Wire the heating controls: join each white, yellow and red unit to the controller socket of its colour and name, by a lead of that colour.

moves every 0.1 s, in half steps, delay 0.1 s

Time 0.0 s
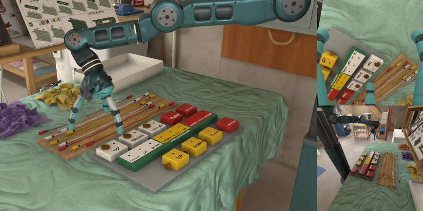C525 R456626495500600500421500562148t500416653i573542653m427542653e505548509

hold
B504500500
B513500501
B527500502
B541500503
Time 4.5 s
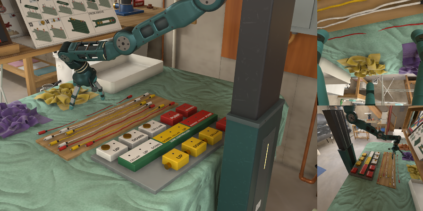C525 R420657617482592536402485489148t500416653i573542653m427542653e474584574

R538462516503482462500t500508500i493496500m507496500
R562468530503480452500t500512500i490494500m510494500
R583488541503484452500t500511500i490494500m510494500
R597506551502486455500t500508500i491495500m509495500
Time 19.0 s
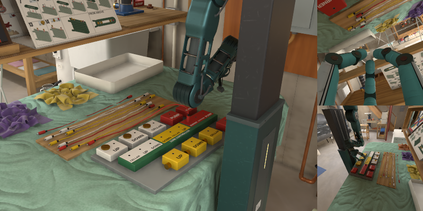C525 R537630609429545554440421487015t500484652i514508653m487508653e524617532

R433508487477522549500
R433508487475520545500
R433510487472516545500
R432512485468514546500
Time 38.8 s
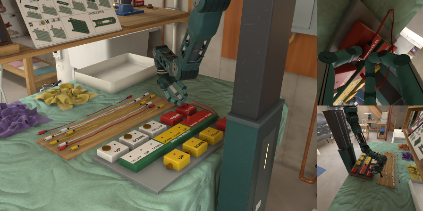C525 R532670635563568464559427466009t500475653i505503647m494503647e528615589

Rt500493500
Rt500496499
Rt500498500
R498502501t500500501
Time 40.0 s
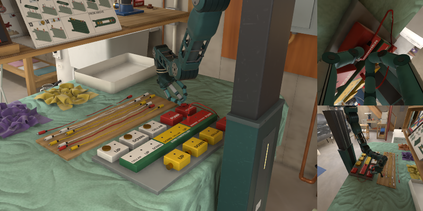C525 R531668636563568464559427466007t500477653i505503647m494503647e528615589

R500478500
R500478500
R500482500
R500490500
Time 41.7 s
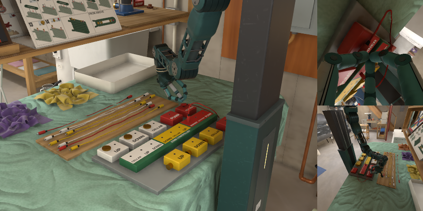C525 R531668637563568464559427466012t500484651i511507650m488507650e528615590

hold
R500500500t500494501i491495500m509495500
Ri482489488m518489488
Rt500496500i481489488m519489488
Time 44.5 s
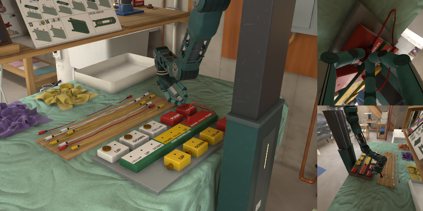C525 R532671636563569464560427465005t500480651i505503647m494503647e528615589

Rt500464506
hold
R500508503
R498498504t500465505
R497500505
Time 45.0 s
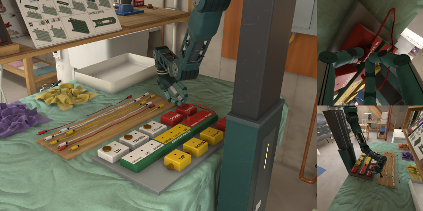C525 R532670635563568464559427466010t500473653i505503647m494503647e528615589

R495504507t500472504
Rt500479504
Rt500486503
Rt500493503
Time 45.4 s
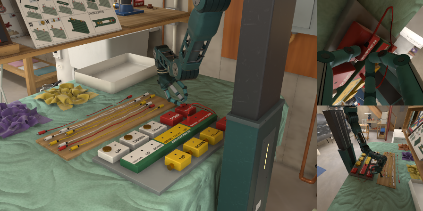C525 R532669635563568463559427466010t500472653i505503647m494503647e528615589

Rt500499502
Rt500503502
Rt500504501
R501500502t500504500
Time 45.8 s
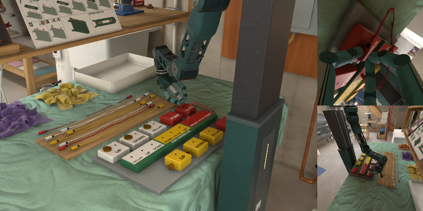C525 R531670636563568464559427466006t500478653i505503647m494503647e528615589

Rt500502498
Rt500499498
Rt500497500
Rt500496501
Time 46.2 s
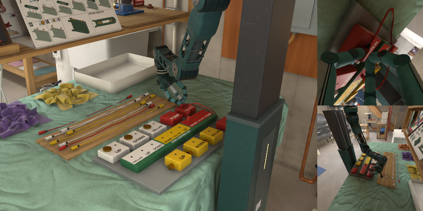C525 R532670636563568464559427466006t500479652i505503647m494503647e528615589

hold
R498494501t500499500
R500484500
R500478500
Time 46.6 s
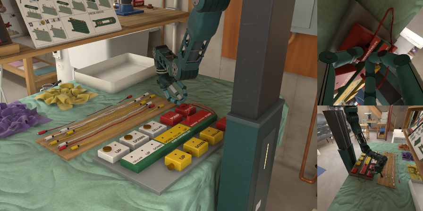C525 R532668636563568464559427466007t500477652i505503647m494503647e528615589

R500478500
R500478500
R500478500
R500486500
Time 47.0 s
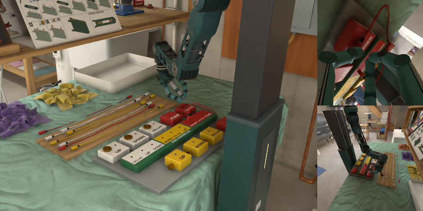C525 R532664636563569464559427466007t500477652i505503647m494503647e528615589

hold
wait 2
Rt500505500i511506505m489506505
Rt500503499i508504504m492504504
Rt500502500i511506505m489506505
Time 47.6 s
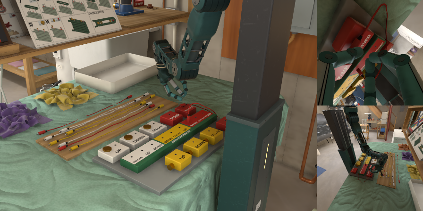C525 R532663636563568464559427466010t500479652i508505649m492505649e528615589

R500502500t500502501
R500510500t500502501
R498520501t500502500
R500524503
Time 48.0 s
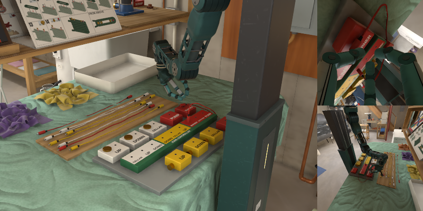C525 R532665636563568464559427466021t500481653i516509652m484509652e528615589

R500522503i499500500m501500500
R501514502
R500506500
hold
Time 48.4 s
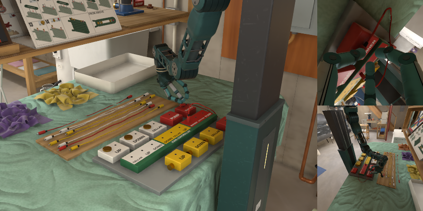C525 R532668637563568464559427466020t500482652i516509652m484509652e528615589

hold
Rt500495500i485491494m515491494
Ri481489489m519489489
Ri482489488m518489488
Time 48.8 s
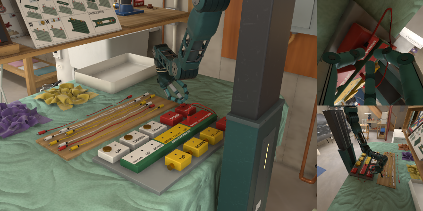C525 R531669637563568464559427466008t500478652i506504649m494504649e528615589

Rt500498500i486492489m514492489
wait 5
R500506497
R503512495
R503518495
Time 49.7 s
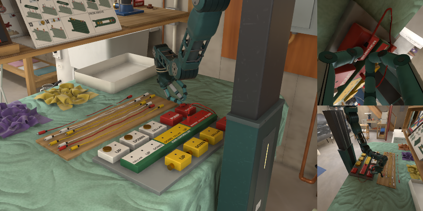C525 R532670636563568464559427466007t500477652i505503647m495503647e528615589

R503518498
R502512499t500498501
Rt500494503
Rt500490504
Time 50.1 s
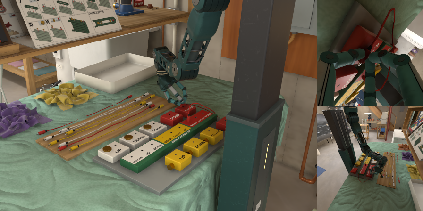C525 R532672636563569464559427466004t500482650i505503647m494503647e528615589

Rt500486505
Rt500482505
Rt500479506
R502508499t500476506
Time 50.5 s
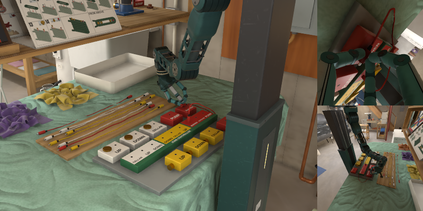C525 R532671636563569464559427466005t500480651i505503647m495503647e528615589

R502514499t500475506
R502518499t500474505
R503518500t500472506
Rt500469506
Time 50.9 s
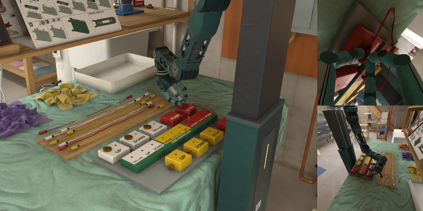C525 R532671636563569464559427465005t500481650i505503647m495503647e528615589

Rt500467506
R503516500t500464506
Rt500463507
Rt500463507
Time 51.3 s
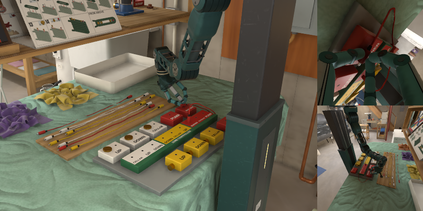C525 R532671635563569464560427465005t500480650i505503647m495503647e528615589

R501514502t500464507
R498506504
R497500505
R497502505t500468506
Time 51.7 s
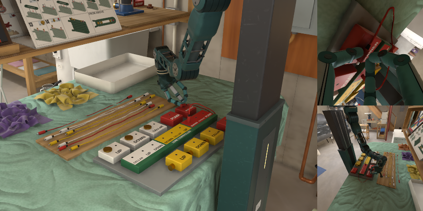C525 R532670635563568464559427466009t500475652i505503647m495503647e528615589

Rt500473505
Rt500480504
Rt500486503
Rt500491502
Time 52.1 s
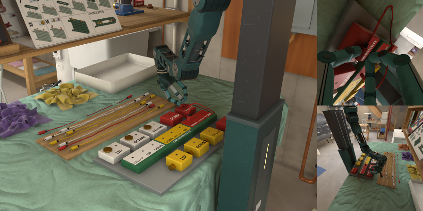C525 R532670635563568464559427466009t500474653i505503647m495503647e528615589

Rt500496500
Rt500498500
R498504504t500500499
Rt500500501
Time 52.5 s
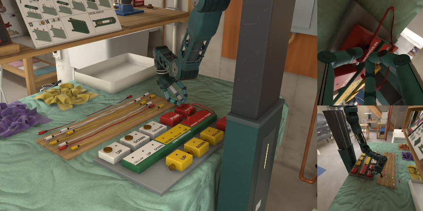C525 R532671636563568464559427466007t500477651i505503647m495503647e528615589

R500500503t500501501
Rt500501502
Rt500501502
Rt500500501
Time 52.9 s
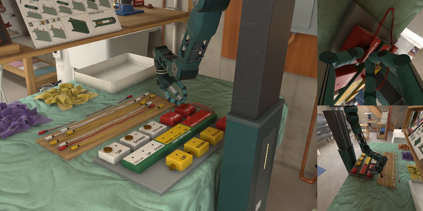C525 R531670636563568464559427466006t500478653i505503647m495503647e528615589

R502498499t500498501
R502490499t500496499
R500482500t500497499
R500478500t500499499
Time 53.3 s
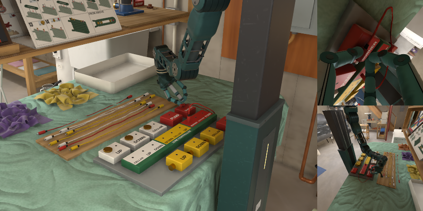C525 R532669636563568464559427466008t500476652i505503647m495503647e528615589

R500478500
R500478500t500501500
R500480500
R500488500
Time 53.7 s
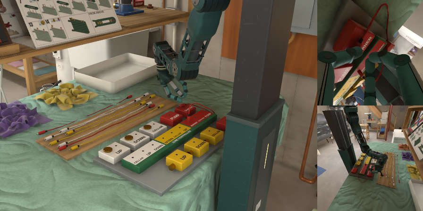C525 R532664636563569464559427466008t500476652i505503647m495503647e528615589

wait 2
Ri492495493m508495493
Rt500505500i511506505m489506505
Ri512507505m488507505
hold
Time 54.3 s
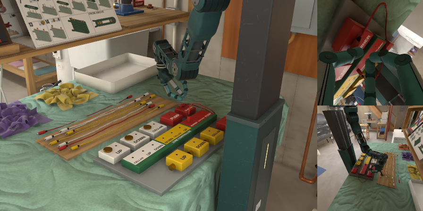C525 R532664636563568464559427466015t500480652i511507650m488507650e528615589

Rt500501499i501501501m499501501
R499510498t500501500i501501501m499501501
R499522498t500503499i497498499m503498499
R500528497t500507498i493496496m508496496
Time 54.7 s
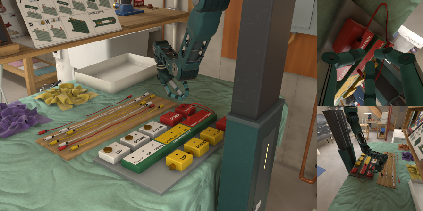C525 R532666636563568464559427466019t500482652i515509652m485509652e528615589

R502526499t500500501i501501501m499501501
R502516499
hold
Rt500495502i502501501m498501501
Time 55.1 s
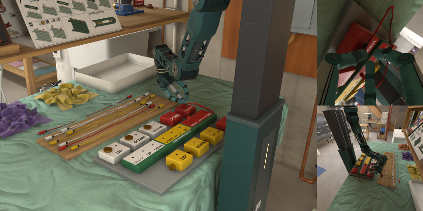C525 R532669636563568464559427466017t500486651i515509652m485509652e528615589

Rt500494502
Rt500493500i493496500m507496500
Rt500489500i481489489m519489489
Rt500485500
